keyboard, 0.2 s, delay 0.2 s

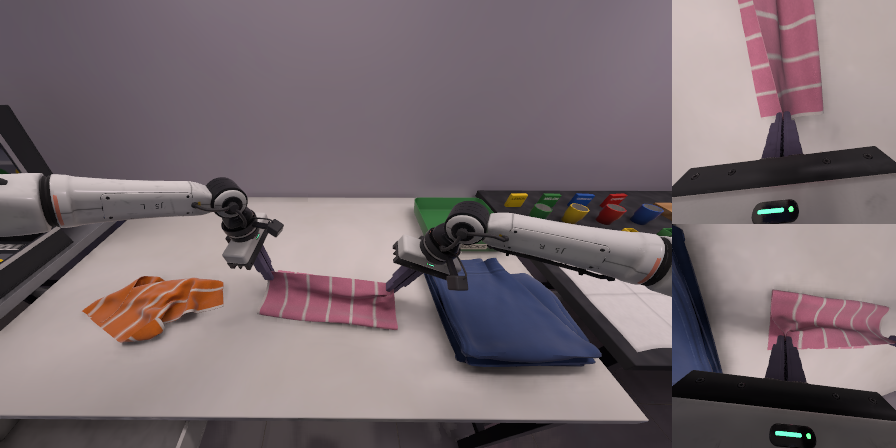R 144 489 335, -32 94 14, -94 -34 10, 2. L -179 486 371, 10 99 8, -15 10 -98, 2. Base. Head 0 40. Camera 1376, 0 64 77, 100 0 0

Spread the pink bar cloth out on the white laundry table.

R> d1 f9 w8 z3 L> d1 f10 w9 x2
